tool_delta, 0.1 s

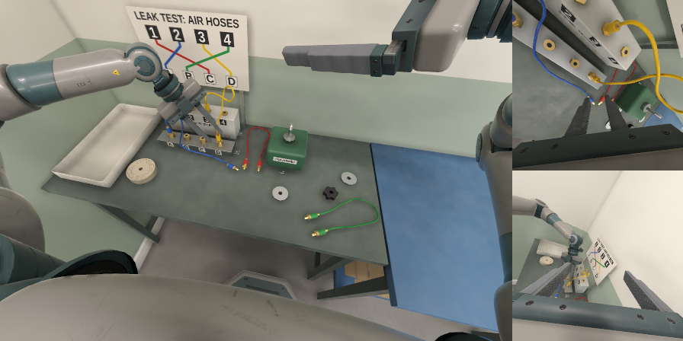R 88 101 335, -69 29 67, 54 -41 74, 128. L -139 453 464, 45 89 1, 74 -39 55, 34. Camera 1396, 0 82 58, 100 0 0

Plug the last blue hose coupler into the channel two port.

R500500500500500500500 L481494523514488468500
